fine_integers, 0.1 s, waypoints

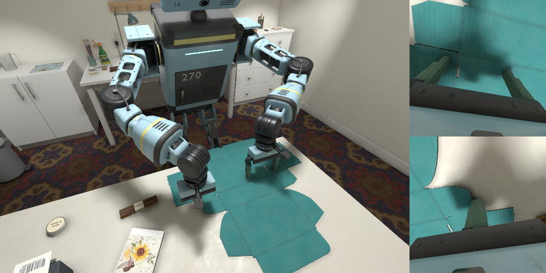R 602 -208 818, 0 0 -100, 0 -100 0, 0. L 558 75 816, 10 0 -100, -1 -100 0, 110. Base. Camera 954 -303 1391, -74 27 -62, 36 93 -2
60245,-20764,81811,-31384,-11,-8,0,55835,7496,81554,31356,-113,1552,11000,0,0,0

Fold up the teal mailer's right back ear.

60247,-19061,83566,-28033,-133,-13,21,55549,7457,80051,31239,63,1337,11000,-3,61,2
